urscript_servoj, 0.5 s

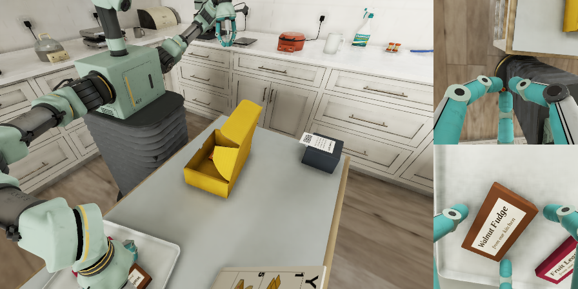R joints 111 68 -117 77 -112 101 -17, 478 -542 35, 0 0 -100, -99 12 0, 99, tips 0 -58 147, 50 29 146, -49 28 147. L joints 149 65 -101 108 -102 135 -60, 343 327 333, 18 -19 -97, 47 -85 25, 10, tips 0 13 146, 11 -7 146, -11 -7 146. Torso joints 226. Base. Camera 726 -570 555, -34 69 -64, 90 44 -1
servoj([1.9370, 1.1872, -2.0483, 1.3505, -1.9582, 1.7660, -0.3000]) # right
rq_move(78) # right
set_thumb([0.000, -0.058, 0.147]) # right
set_index([0.050, 0.029, 0.146]) # right
set_middle([-0.049, 0.028, 0.147]) # right
servoj([2.5951, 1.1402, -1.7607, 1.8874, -1.7888, 2.3585, -1.0393]) # left
rq_move(237) # left
set_thumb([0.000, 0.013, 0.146]) # left
set_index([0.011, -0.007, 0.146]) # left
set_middle([-0.011, -0.007, 0.146]) # left
set_torso([0.226])
set_base([0.000, 0.000, 0.0000])

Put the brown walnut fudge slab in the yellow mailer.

rq_move(122) # right
set_thumb([0.000, -0.047, 0.147]) # right
set_index([0.037, 0.021, 0.146]) # right
set_middle([-0.038, 0.022, 0.147]) # right
set_thumb([0.000, 0.012, 0.146]) # left
set_middle([-0.011, -0.006, 0.146]) # left
